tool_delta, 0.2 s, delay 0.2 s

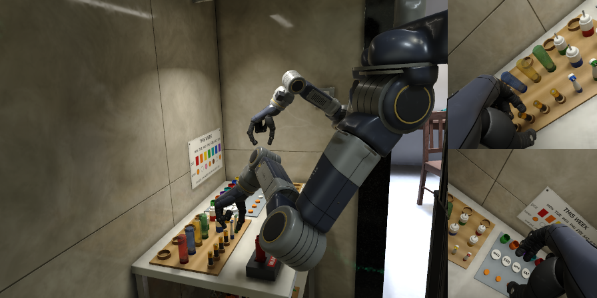R 126 242 1134, 0 100 0, -93 0 36, 39, tips 15 20 124, 24 73 125, 6 74 126, -10 41 66, -21 39 60. L -5 436 868, 0 100 0, 93 0 -37, 16, tips 15 -25 124, 15 -69 126, 6 -43 74, -10 -41 64, -21 -39 59. Base. Camera 545, -1 23 97, 100 6 0

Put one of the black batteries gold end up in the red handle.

R501500500t500500500i500499500m500500500r500500499l500500500 L431462525500500499499t500500500i500501500m500500500r500501502l500500500 B500500500
